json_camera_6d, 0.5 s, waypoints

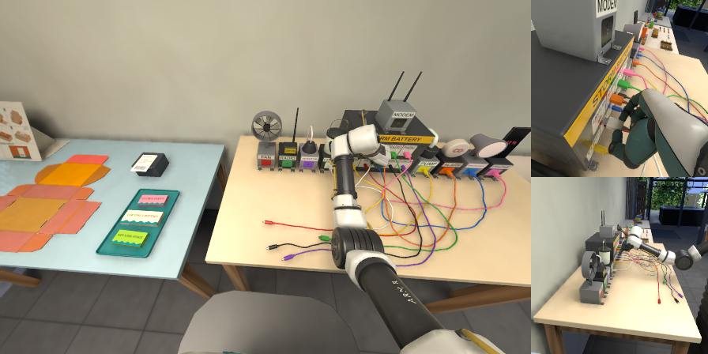R 405 -73 705, 5 25 97, 100 3 -6, 6, tips 18 32 106, 18 61 108, 7 45 62, -10 44 55, -22 42 50. Base. Camera 582, -1 -68 -74
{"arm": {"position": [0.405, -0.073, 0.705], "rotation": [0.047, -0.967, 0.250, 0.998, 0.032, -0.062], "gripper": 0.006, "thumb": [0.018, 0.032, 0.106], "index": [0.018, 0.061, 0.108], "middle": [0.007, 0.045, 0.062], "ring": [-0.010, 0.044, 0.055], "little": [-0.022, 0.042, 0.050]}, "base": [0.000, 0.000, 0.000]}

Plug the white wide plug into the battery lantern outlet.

{"arm": {"position": [0.407, -0.080, 0.711], "rotation": [0.038, -0.969, 0.244, 0.999, 0.031, -0.034], "gripper": 0.000, "thumb": [0.018, 0.040, 0.102], "index": [0.020, 0.051, 0.102], "middle": [0.007, 0.045, 0.062], "ring": [-0.010, 0.043, 0.056], "little": [-0.022, 0.042, 0.051]}, "base": [0.000, 0.001, 0.000]}
